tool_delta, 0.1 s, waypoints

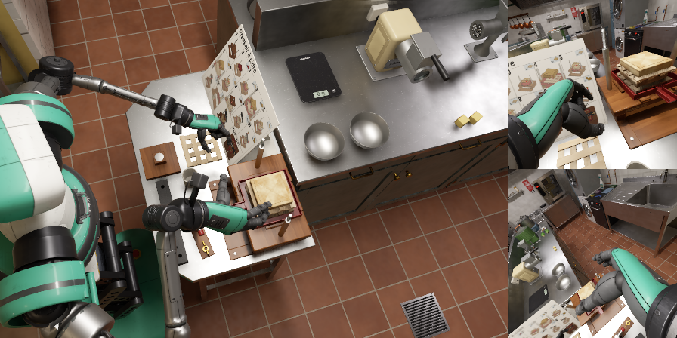R 59 888 352, 34 56 76, 84 18 -51, 96, tips 15 -12 123, 21 106 124, 4 106 125, -13 107 122, -28 104 102. L -5 1276 673, 35 86 -36, -92 24 -31, 37, tips 15 -11 124, 15 -82 125, 6 -43 74, -10 -40 67, -22 -40 59. Base. Camera 1424, 8 90 42, 100 -9 0

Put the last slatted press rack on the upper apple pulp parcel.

R499500500500500500500 L421540521482487494500t500500500i500500500m500500500r500500499l500501500 B500500500
